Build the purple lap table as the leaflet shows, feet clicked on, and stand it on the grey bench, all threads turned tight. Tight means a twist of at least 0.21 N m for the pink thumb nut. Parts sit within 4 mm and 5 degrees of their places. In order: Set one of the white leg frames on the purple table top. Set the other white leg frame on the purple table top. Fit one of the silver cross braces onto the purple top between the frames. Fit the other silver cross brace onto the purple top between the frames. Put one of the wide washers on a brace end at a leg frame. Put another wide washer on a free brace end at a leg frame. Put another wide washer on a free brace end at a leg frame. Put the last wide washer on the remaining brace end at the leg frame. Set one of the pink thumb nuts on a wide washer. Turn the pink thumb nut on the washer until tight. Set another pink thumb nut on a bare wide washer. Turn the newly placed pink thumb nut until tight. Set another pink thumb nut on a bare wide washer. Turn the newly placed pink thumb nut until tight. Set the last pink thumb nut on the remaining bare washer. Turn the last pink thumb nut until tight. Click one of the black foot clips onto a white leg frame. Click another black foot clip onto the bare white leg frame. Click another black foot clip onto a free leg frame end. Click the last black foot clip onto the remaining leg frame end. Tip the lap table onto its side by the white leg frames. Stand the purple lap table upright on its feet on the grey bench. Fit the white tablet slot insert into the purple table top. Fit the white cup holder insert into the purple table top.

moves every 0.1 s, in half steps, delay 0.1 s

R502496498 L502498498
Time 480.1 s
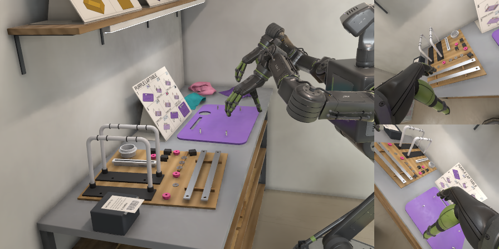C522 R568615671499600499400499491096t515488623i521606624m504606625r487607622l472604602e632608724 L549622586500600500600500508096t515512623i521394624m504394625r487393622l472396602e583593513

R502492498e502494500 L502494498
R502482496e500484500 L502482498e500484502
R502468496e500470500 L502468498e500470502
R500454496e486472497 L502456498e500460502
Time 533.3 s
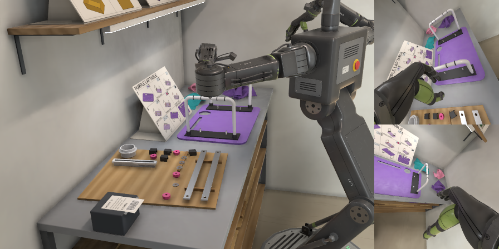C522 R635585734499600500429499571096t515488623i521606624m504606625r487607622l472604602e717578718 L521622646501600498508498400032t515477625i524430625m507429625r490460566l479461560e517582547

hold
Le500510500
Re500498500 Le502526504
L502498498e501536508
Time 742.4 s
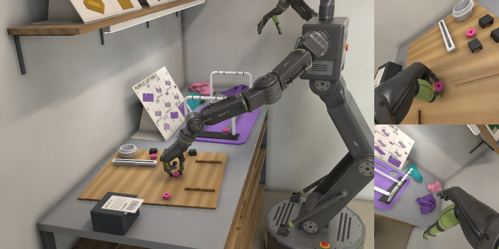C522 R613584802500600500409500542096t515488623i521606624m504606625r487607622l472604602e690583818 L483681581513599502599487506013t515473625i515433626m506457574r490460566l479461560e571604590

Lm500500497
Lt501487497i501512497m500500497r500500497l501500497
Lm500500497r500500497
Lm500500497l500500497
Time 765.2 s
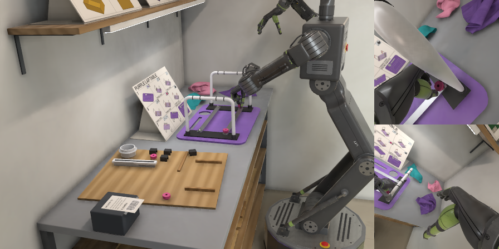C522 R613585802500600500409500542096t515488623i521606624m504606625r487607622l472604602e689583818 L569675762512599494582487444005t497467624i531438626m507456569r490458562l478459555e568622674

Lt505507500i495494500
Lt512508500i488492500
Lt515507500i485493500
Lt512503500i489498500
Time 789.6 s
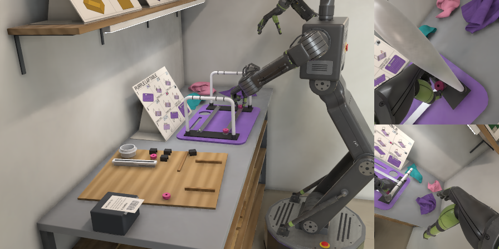C522 R613585802500600500409500542096t515488623i521606624m504606625r487607622l472604602e690583818 L569676762511599494582487444012t512471624i517433626m507456569r490458562l478459555e568622674

Lt497484497i505517496
Lt497483497i504517495
Li502518495
Lt501483498i500518495
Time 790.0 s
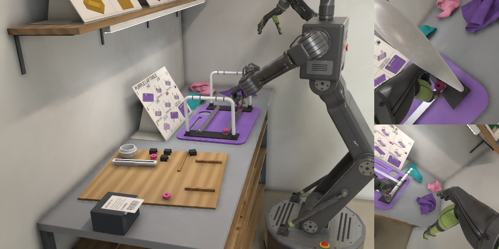C522 R613584802500600500409500542096t515488623i521606624m504606625r487607622l472604602e689583818 L569675762512599494582487444007t504467624i526435626m507456569r490458562l478459555e568622674

hold
Lt496500500i503503499
Lt495503500i504500500
Lt497504500i502499499
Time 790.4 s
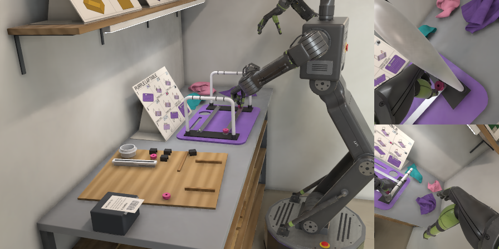C522 R613585802500600500409500542096t515488623i521606624m504606625r487607622l472604602e689583818 L569676762512599494582487444004t498466624i531438626m507456569r490458562l478459555e568622674

Lt503507500i496495500
Lt510508500i489492500
Lt515508500i485493500
Lt513504500i488497500
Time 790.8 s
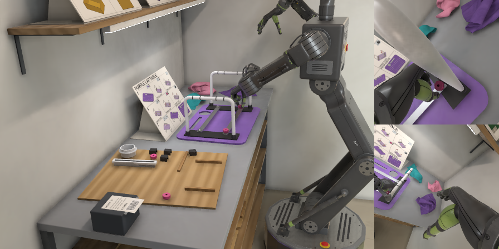C522 R613584802500600500409500542096t515488623i521606624m504606625r487607622l472604602e689583818 L569676762512599494582487444016t506474625i522431626m507456569r490458562l478459555e568622674

Lt508497499i493504499
Lt504489498i499512498
Lt502485497i501516497
Lt498486497i502516496
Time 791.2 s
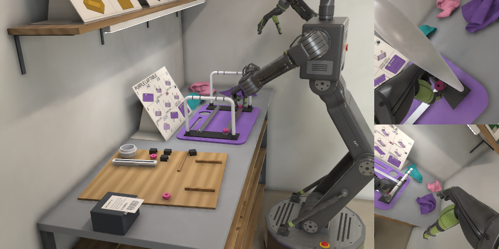C522 R613585802500600500409500542096t515488623i521606624m504606625r487607622l472604602e689583818 L569676762511599494582487444013t514472624i516432626m507456569r490458562l478459555e568622674

hold
Lt497486497i503516496
Lt497485497i504516496
Lt497484497i505517496
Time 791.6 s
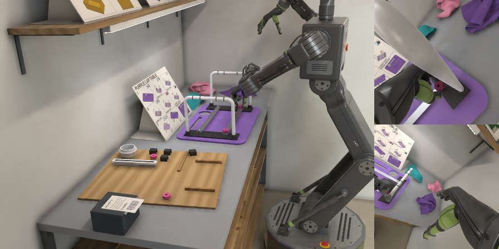C522 R613585802500600500409500542096t515488623i521606624m504606625r487607622l472604602e690583818 L569675762512599494582487444012t511471625i518433626m507456569r490458562l478459555e568622674

Lt497483497i504517495
Lt498483497i503518495
Lt500483497i501518495
Lt502483498i499518495
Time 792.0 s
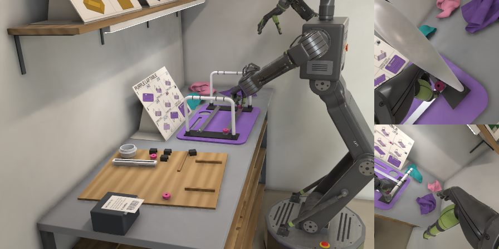C522 R613585802500600500409500542096t515488623i521606624m504606625r487607622l472604602e689583818 L569675762512599494582487444006t502467624i527435626m507456569r490458562l478459555e568622674

Lt496498500i503505499
Lt495502500i504502499
Lt497504500i504500499
Lt501506500i499497500
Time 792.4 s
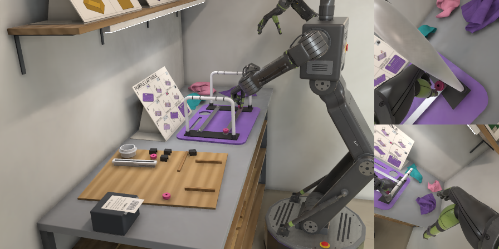C522 R613585802500600500409500542096t515488623i521606624m504606625r487607622l472604602e689583818 L569676762512599494582487444005t496467624i532438625m507456569r490458562l478459555e568622674

L502498498t508508500i492493500
Lt514509500i486493500
Lt515507500i486495500
Lt510500500i491501500
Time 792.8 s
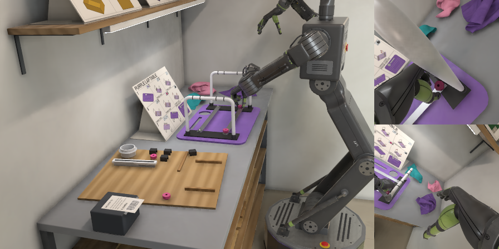C522 R613584802500600500409500542096t515488623i521606624m504606625r487607622l472604602e689583818 L569676762512599494582487444018t509475625i519430626m507456569r490458562l478459555e568622674

Lt505491499i496509499
Lt502485497i500515497
Lt499485496i502516496
hold
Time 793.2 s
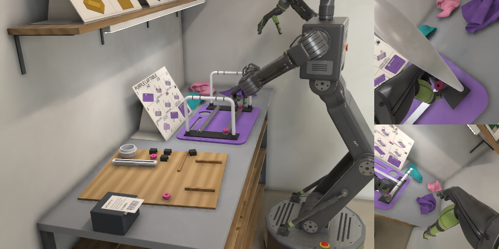C522 R613585802500600500409500542096t515488623i521606624m504606625r487607622l472604602e689583818 L569676762512599494582487444013t514472624i515433626m507456569r490458562l478459555e568622674

Lt498486497i504515496
Lt497485497i504516496
Lt497484497i505516496
Lt498484497i504517496
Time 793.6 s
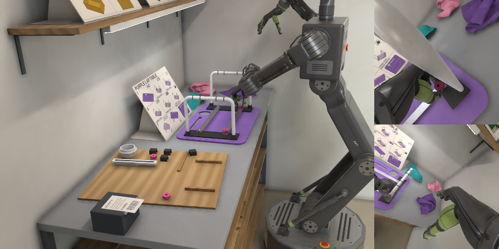C522 R613585802500600500409500542096t515488623i521606624m504606625r487607622l472604602e689583818 L569676762512599494582487444011t508471624i520434626m507456569r490458562l478459555e568622674

Lt499483497i503517495
Lt501483498i501517496
Lt502484498i499517495
Lt497498500i503504499
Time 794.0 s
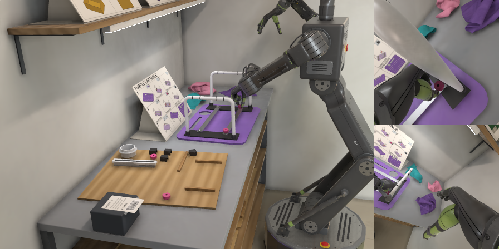C522 R613585802500600500409500542096t515488623i521606624m504606625r487607622l472604602e689583818 L569676762512599494582487444004t501465624i527438626m507456569r490458562l478459555e568622674

Lt496501500i504502499
Lt495503500i504500499
Lt498504500i501498500
Lt505507500i495494500
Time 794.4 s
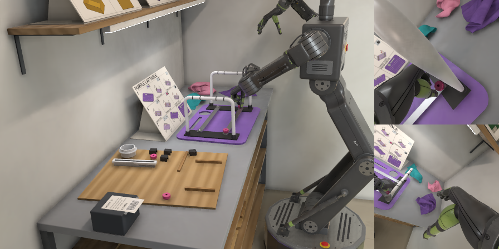C522 R613585802500600500409500542096t515488623i521606624m504606625r487607622l472604602e689583818 L569676762512599494582487444006t496468624i532438625m507456569r490458562l478459555e568622674

Lt512509500i488492500
Lt515508500i485493500
Lt512503500i489498500
Lt507495499i495506499
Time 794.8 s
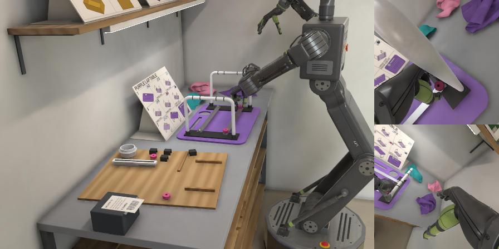C522 R613585802500600500409500542096t515488623i521606624m504606625r487607622l472604602e690583818 L569676762512599494582487444018t511476625i517430626m507456569r490458562l478459555e568622674

Lt503487498i499513498
Lt502484497i501516497
Lt498487497i502515497
Lt498487497i503515496
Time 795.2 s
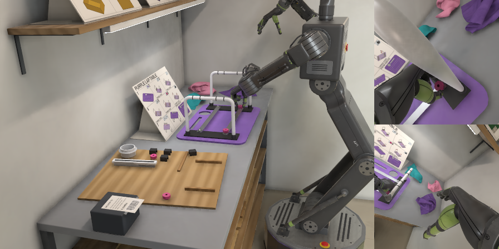C522 R613585802500600500409500542096t515488623i521606624m504606625r487607622l472604602e689583818 L569676762511599494582487444012t513471624i515433626m507456569r490458562l478459555e568622674

Lt497486497i504515496
Lt497485497i504516496
Lt497484497i504516496
Lt499484497i504517495
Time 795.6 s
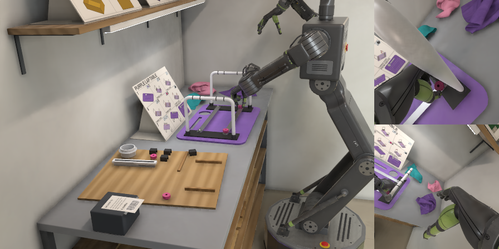C522 R613585802500600500409500542096t515488623i521606624m504606625r487607622l472604602e690583818 L569676762512599494582487444010t507470625i520434626m507456569r490458562l478459555e568622674

Lt500483497i503517495
Lt501484498i501517495
Lt503485498i498516495
Lt496500500i502502499
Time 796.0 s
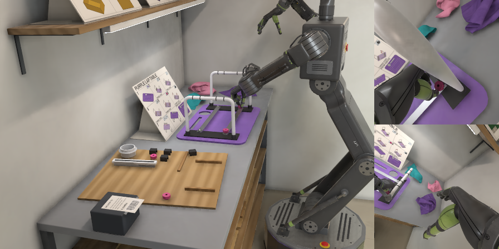C522 R613585802500600500409500542096t515488623i521606624m504606625r487607622l472604602e689583818 L569676762512599494582487444002t501464624i528439626m507456569r490458562l478459555e568622674

Lt495503500i504500500
Lt496505501i503498500
Lt502507500i498495500
Lt510508500i491492500
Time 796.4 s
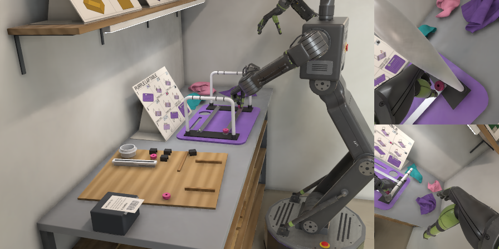C522 R613585802500600500409500542096t515488623i521606624m504606625r487607622l472604602e689583818 L569676762512599494582487444007t497469625i531437626m507456569r490458562l478459555e568622674

Lt515508500i486492500
Lt514505500i487496500
Lt509499499i492503499
Lt504490498i497511498
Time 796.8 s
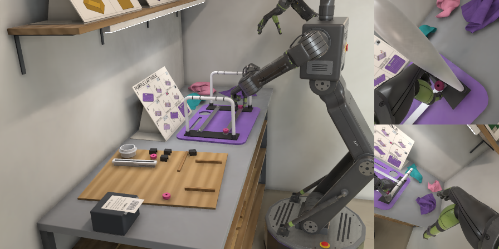C522 R613585802500600500409500542096t515488623i521606624m504606625r487607622l472604602e689583818 L569676762512599494582487444017t513475625i516430626m507456569r490458562l478459555e568622674

Lt502485497i501516497
Lt498486497i502515497
Li503515496
Lt497487497i503515496
